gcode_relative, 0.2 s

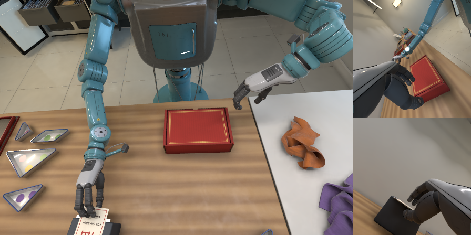R 830 -226 80, 84 11 -53, 54 -7 84, 23, tips 15 28 124, 21 66 125, 4 66 125. L 558 230 188, 2 -8 -100, -21 97 -8, 45, tips 15 -17 124, 21 -77 125, 4 -77 125. Base. Camera 885 45 633, -53 -6 -84, 0 100 -7

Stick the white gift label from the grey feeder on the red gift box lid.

T1 G91 G1 X2.5 Y-0.1 Z0.1 A0.0 B0.0 C0.0 S23.0
T2 G91 G1 X0.0 Y0.0 Z0.0 A0.0 B0.0 C0.0 S45.4
